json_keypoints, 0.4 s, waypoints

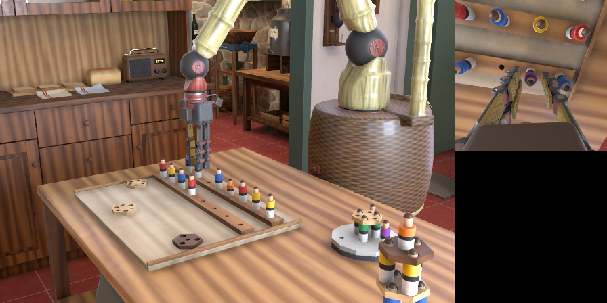R 591 13 73, 0 1 -100, 42 -91 0, 34. Base. Camera 981 1478 537, -30 -91 -28, -95 32 -2
{"arm": {"points": [590.6, 11.9, 193.2, 579.5, 37.2, 73.3, 602.4, -12.1, 73.1]}, "base": [0.0, 0.0, 0.000]}

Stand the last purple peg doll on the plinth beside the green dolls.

{"arm": {"points": [589.0, 11.6, 186.3, 585.3, 21.5, 66.4, 593.9, 3.0, 66.3]}, "base": [0.2, 0.1, 0.000]}
